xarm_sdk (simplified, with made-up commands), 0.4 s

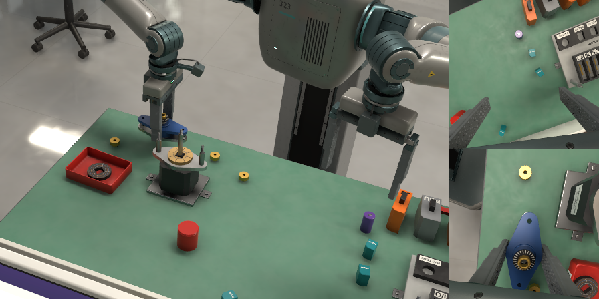R 488 -174 60, 0 0 -100, 97 23 0, 58. L 582 371 265, 0 0 -100, 0 100 0, 128. Camera 1545 633 1051, -68 -40 -62, -56 83 8
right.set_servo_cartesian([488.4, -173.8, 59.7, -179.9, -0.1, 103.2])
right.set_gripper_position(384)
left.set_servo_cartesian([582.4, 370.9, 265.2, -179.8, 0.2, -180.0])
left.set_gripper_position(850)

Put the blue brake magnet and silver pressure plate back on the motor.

right.set_servo_cartesian([488.5, -173.6, 75.4, -180.0, -0.1, 103.2])
right.set_gripper_position(325)
left.set_servo_cartesian([582.3, 370.9, 265.1, -179.9, 0.2, -180.0])
